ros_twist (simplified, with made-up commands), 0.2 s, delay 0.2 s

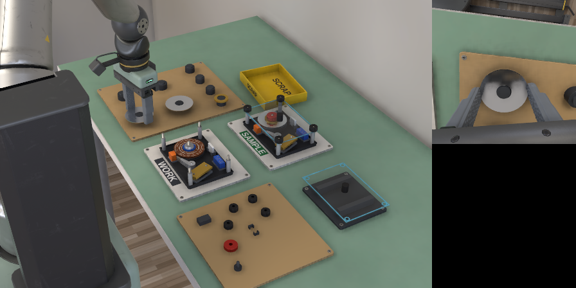R 403 -308 830, 0 0 -100, 98 20 0, 63. Base. Camera -770 95 1657, 71 -36 -60, -46 -89 -2

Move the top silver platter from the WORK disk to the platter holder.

twist: {linear: {x: -0.001, y: -0.002, z: 0.000}, angular: {x: 0.00, y: 0.00, z: 0.00}}
gripper: {position: 0.078}
cmd_vel: {linear: {x: 0.000, y: 0.000}, angular: {z: 0.00}}
